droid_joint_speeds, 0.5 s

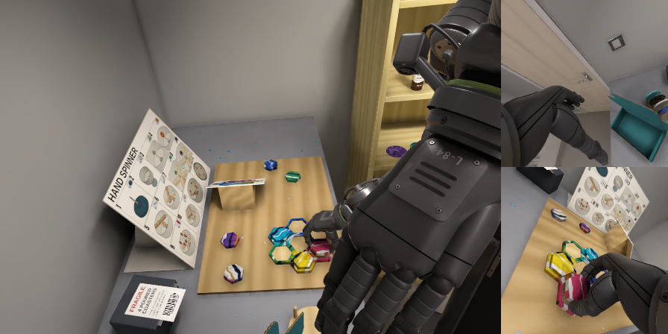R joints -28 6 0 117 -30 -76 73, 296 -318 44, 0 0 -100, 42 -91 0, 42, tips 13 11 105, 20 65 105, 5 65 105, -8 36 47, -18 35 43. L joints 127 16 -111 88 91 -69 72, 567 6 519, 0 0 -100, -100 0 0, 81, tips 13 10 103, 18 -89 104, 3 -90 105, -11 -90 102, -24 -88 86. Torso joints 937. Base. Camera 708 84 749, -40 -68 -61, -82 57 -10

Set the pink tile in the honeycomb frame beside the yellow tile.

[-0.01, 0.01, 0.00, -0.05, 0.00, 0.06, 0.02, 0.67, 0.000, -0.002, 0.002, 0.000, 0.000, 0.000, 0.000, 0.000, 0.000, 0.000, 0.000, 0.000, 0.000, 0.000, 0.000, 0.00, 0.00, 0.00, 0.00, 0.00, 0.00, 0.00, 0.00, 0.000, 0.000, 0.000, 0.000, 0.000, 0.000, 0.000, 0.000, 0.000, 0.000, 0.000, 0.000, 0.000, 0.000, 0.000, 0.000, 0.000, 0.000, 0.000]
